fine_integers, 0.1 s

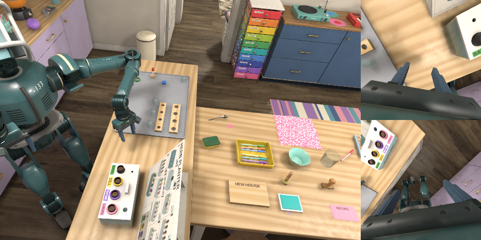R 383 -165 378, 0 0 -100, 0 -100 0, 110. L 386 281 120, 15 0 -99, 1 -100 0, 57. Base. Camera 1055 -180 1084, -42 55 -72, 74 66 7
38275,-16468,37780,-31394,17,13,11000,38595,28099,11974,31302,131,2360,5706,0,0,0

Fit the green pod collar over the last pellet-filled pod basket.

38295,-16474,37759,-31403,16,4,11000,35339,32553,11225,31379,1525,1959,5706,-18,-6,5
